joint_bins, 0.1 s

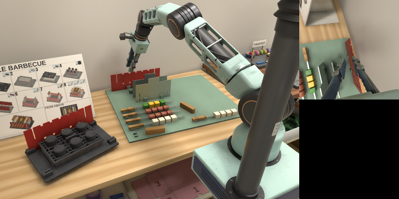R joints -14 61 -25 51 37 53 77, 796 81 1008, 36 15 -92, 93 -4 36, 25. Torso joints 420. Base. Camera -366 534 1575, 76 -37 -53, -43 -90 1

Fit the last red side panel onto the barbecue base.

135 134 130 118 130 129 126 46 128 128 128 128
